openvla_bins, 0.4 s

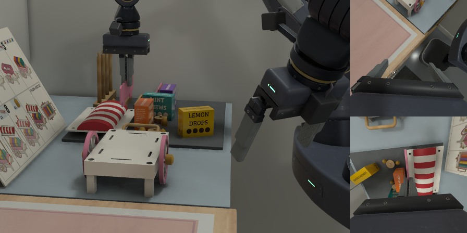R -123 -90 1405, -1 96 29, -99 -5 11, 3. L 136 37 758, -26 74 62, 85 -13 52, 110. Base. Camera 444, 2 -96 -28

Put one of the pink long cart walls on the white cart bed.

123 144 50 128 128 128 0 128 128 128 128 128 128 255 128 128 128
